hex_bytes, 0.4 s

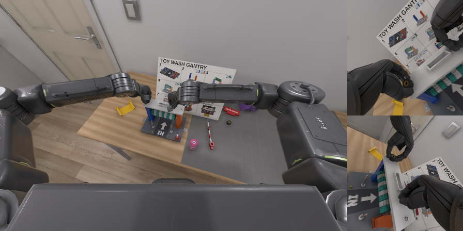R -1 456 355, 0 100 0, -48 0 88, 0, tips 12 36 104, 20 42 105, 5 41 104, -8 36 47, -18 35 43. L -137 452 396, 1 100 0, -28 0 -96, 19, tips 13 -22 104, 20 -54 105, 5 -54 105, -9 -36 47, -19 -35 43. Base. Head 0 56. Camera 625, 0 83 55, 100 0 0

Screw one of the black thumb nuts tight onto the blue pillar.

800800800800800800FFF8008008008008008008008008008008008008008008008037FF80B804814BDAF10800800800800800800800800800800800800800800800800800800800800
